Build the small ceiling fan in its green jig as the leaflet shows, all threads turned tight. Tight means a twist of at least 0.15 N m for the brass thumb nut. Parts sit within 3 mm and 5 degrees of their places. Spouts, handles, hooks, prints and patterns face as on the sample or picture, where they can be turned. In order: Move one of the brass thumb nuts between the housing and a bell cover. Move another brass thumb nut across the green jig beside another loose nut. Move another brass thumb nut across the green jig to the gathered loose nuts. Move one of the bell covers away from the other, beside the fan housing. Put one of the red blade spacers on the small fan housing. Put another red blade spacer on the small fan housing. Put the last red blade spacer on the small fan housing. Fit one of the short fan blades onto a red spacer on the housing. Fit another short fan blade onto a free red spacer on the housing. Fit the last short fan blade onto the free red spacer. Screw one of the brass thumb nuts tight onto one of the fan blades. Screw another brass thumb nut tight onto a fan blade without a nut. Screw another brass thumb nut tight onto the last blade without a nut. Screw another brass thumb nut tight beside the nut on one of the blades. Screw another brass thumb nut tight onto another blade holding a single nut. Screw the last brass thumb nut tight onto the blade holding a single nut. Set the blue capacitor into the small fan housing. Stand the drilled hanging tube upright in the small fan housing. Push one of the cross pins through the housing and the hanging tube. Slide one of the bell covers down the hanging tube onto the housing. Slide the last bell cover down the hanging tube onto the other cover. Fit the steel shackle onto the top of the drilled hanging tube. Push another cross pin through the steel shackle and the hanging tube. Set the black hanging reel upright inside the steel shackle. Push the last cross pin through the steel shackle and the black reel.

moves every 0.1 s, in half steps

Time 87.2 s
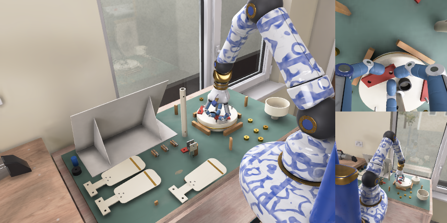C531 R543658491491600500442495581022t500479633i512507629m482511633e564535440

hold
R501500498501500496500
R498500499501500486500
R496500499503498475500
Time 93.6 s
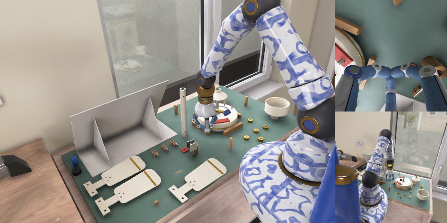C531 R527662473500600508416504446000t500492633i507504633m493503633e560533434

R480504486501462498500
R481506488501464498500
R479506488501464498500
R478506489501464498500
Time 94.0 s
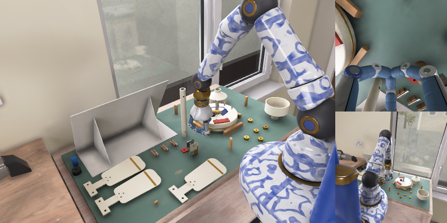C531 R522663471500600508434506425000t500492633i507504633m493503633e558534435

R478504489501462498500
R478504489501462498500
R481506488503462497500
R481506488503464497500
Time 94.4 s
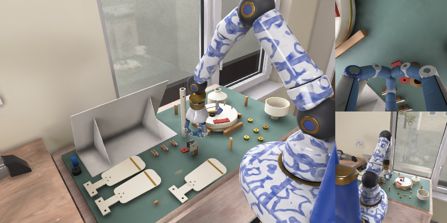C531 R518664468499600509457508410000t500492633i507504633m493503633e557536435

R480506490501464498500
R480506492501464498500
R481506493501464498500
R484506492501464496500
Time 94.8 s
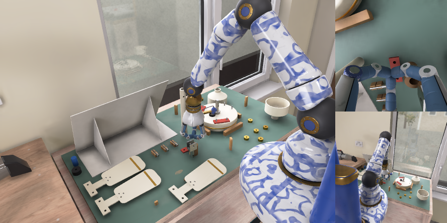C531 R514665466499599510483510402000t500492633i507504633m493503633e556537436

R488506493501468498500
R490506494501474498500
R493506497503478499500
R494506498503480499500e491502496
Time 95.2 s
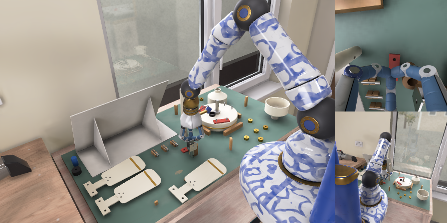C531 R511667465499599511504511401000t500492633i507504633m493503633e554539437

R499512497500488500500
R499518497
R500514500500500500500
hold
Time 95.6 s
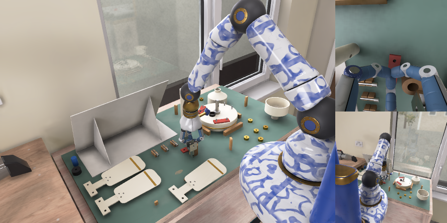C531 R511670465498599511510511401000t500492633i507504633m493503633e553540438

hold
R502506501
R502516501
R500520500
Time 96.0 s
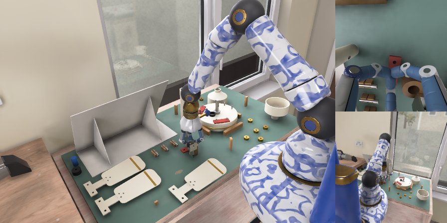C531 R511671465498599511509511401000t500492633i507504633m493503633e552541438

R500520500500498500500
R500518500
R502516501
R500510500
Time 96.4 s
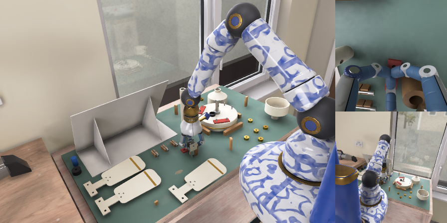C531 R511675465498599511510511401000t500492633i507504633m493503633e550544439

hold
hold
hold
R505500504
R513500510
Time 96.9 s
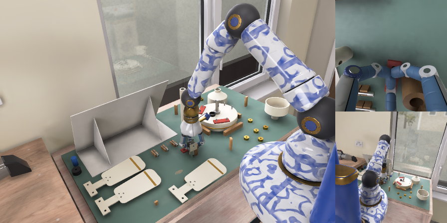C531 R511676465498599511510511401000t500492633i507504633m493503633e550544439

R520500514
R523502518
R525502518
R525502518
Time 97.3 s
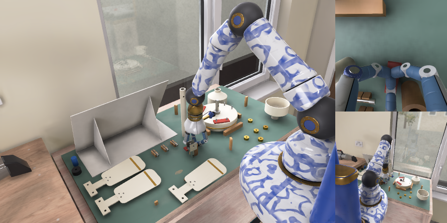C531 R515676468498599511510511401000t500492633i507504633m493503633e553543442

R526502517
R526502517
R525502518
R521502517
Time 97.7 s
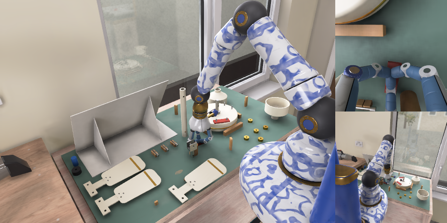C531 R521676472498599511510511401000t500492633i507504633m493503633e556543444

R517502511
R509502506
hold
hold
hold
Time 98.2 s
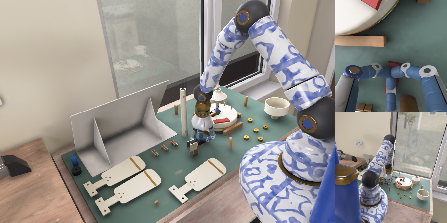C531 R523676474498599511510511401000t500492633i507504633m493503633e558543445

R502502501
R506502502
R507502503
hold
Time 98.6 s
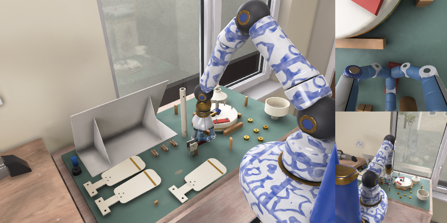C531 R524676474498599511510511401000t500492633i507504633m493503633e558543445

hold
hold
R498488499500502500500
R497474497497504501500
R488468491492506503500t500502499i498498498m503499498
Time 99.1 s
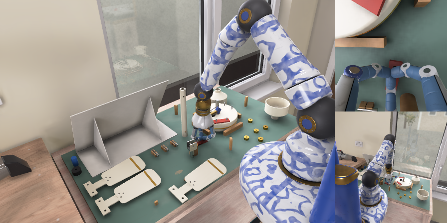C531 R524674474498599511509511401000t500492633i507504633m493503633e560541444

R480470486490510505500t500500499i500500499m500501499
R476474484489510506500t500493500i507504499m494504499
R478478485490508505500t500498500i502501500m498501500
R481482488490508505500t500494500i506503500m494503500
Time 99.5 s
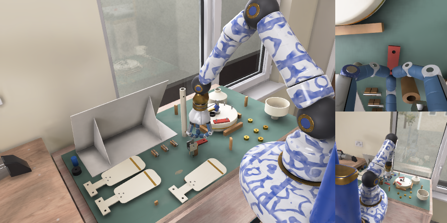C531 R520668471495600503502504400007t500488633i510506632m490506632e565540445

R483486489490508505500t500498500i502501500m498501500
R487492490490508503500t500492500i507504500m493504500
R488502493492506503500t500488500i510506500m490506500
R493514495t500489500i510506500m490506500
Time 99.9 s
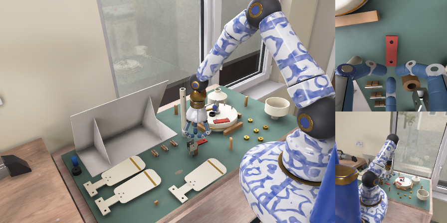C531 R516666469492600497497497400021t500481633i516509632m484509633e566541447

R498520499
R500514500t500497500
hold
hold
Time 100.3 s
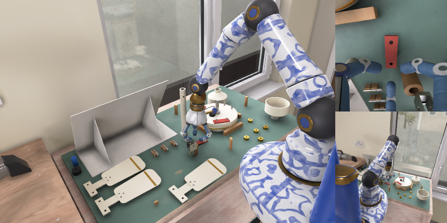C531 R516669469492600497496496400036t500474633i522513632m478513633e565542448

hold
R500510500
R500522500500502500500
R500530500
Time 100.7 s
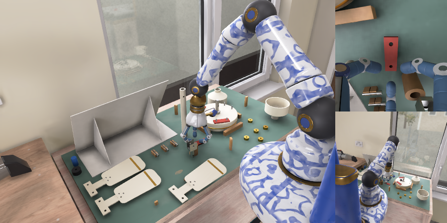C531 R516672469492600497496496400037t500473633i523513632m477513633e564544449

R500532500
R500526500
R500518500
hold
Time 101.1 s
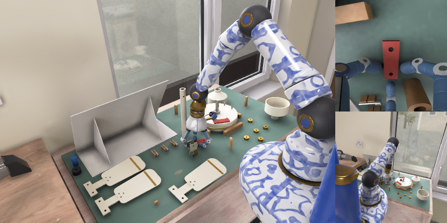C531 R516677469492600497496496400037t500473633i523513632m477513633e562547451

hold
R500500500
Rt500507500i495497500m505497500
Rt500512500i490494500m510495500
Rt500509500i492495500m508496500
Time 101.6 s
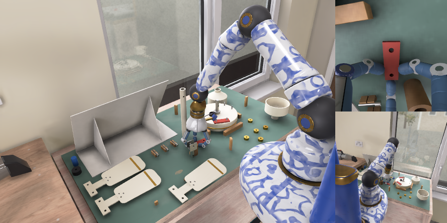C531 R516677469492600497495497400026t500480634i519511633m482510633e562548451

Rt500500498i498499498m502499498
Rt500502496i495497495m503498496
Rt500504495i494496494m505497495
Rt500504497m504498497
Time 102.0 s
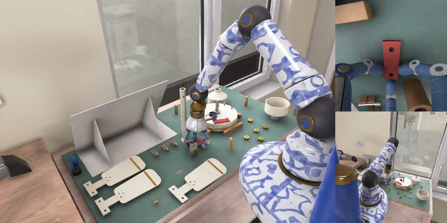C531 R516677469492600497496496400025t500479632i518512632m483510631e562548451

Rt500506497i494494496m504497498
Rt500505498i495495497m503498499
Rt500504499i497495498m502499500
hold
R500492500t500504498
R500480500
